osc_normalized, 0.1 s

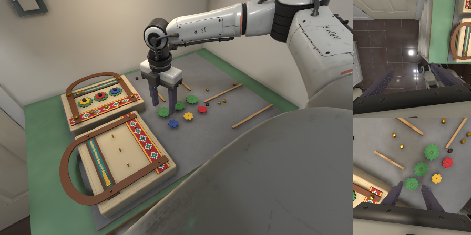R 494 -312 50, 0 0 -100, -97 -24 0, 66. L 380 300 247, 0 0 -100, 0 -100 0, 128. Base. Head -41 48. Camera 129 -52 489, 50 -44 -75, -66 -75 0

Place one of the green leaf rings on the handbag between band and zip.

[0.005, 0.005, -0.027, 0.000, 0.000, 0.000, -0.03, 0.000, 0.000, 0.000, 0.000, 0.000, 0.000, -1.00, 0.000, 0.000, 0.000, 0.000, 0.000]
